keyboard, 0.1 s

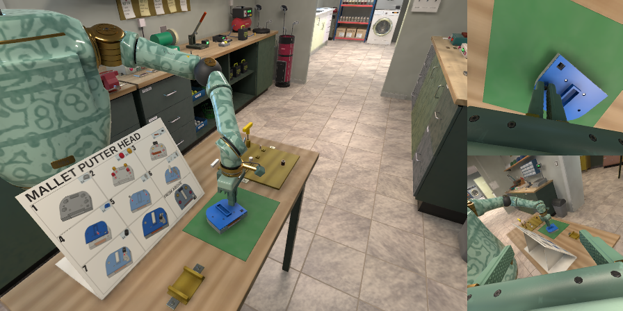R -590 191 276, 86 26 43, 40 14 -90, 110. L -12 588 613, 0 100 0, -39 0 -92, 7. Base. Camera 622, -1 56 83, 100 1 0

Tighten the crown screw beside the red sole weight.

L> e12
